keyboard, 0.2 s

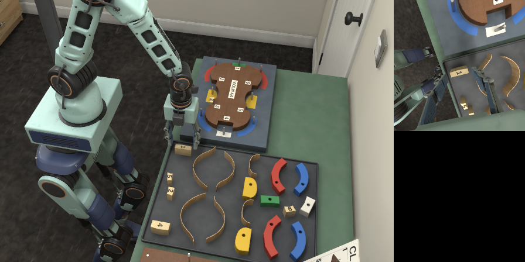R -46 1080 913, 1 100 -1, 98 -1 -20, 72. Base. Camera 1150, 0 75 66, 100 0 0

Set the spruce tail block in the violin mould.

> f13
